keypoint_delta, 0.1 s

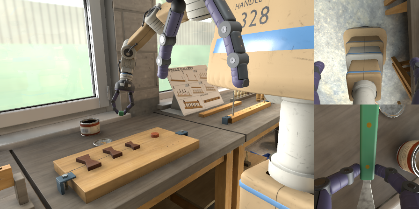R -178 247 992, -18 95 -26, -97 -21 -13, 15, tips 0 -15 145, 0 16 146. L 48 23 295, 0 100 0, -53 0 85, 126, tips 0 75 146, 0 -74 147. Base. Camera 338, -1 22 98, 100 4 0

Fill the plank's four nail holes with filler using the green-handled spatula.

R473489495453486477483491494t500523489i500465480 L500500500 B500500500
